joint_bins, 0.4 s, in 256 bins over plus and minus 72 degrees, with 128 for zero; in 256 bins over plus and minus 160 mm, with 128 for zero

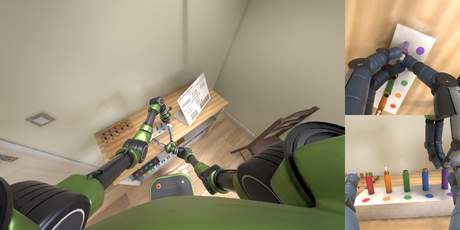R joints -17 -1 45 127 -74 -65, 471 15 99, 85 45 26, 47 -88 0, 126, tips 0 -75 146, 12 74 147, -12 74 147. L joints -21 29 60 32 -99 64, 585 -26 104, 16 2 -99, -73 -68 -13, 0, tips 0 9 145, 12 -9 147, -12 -2 144. Torso joints 747. Base. Camera 103 -11 939, 53 -8 -84, -15 -99 0

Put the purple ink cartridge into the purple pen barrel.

128 128 128 128 128 128 255 128 128 128 128 128 128 128 128 128 128 128 128 128 128 128 32 128 137 128 128 120 128 128 118 129 128 128 128 128
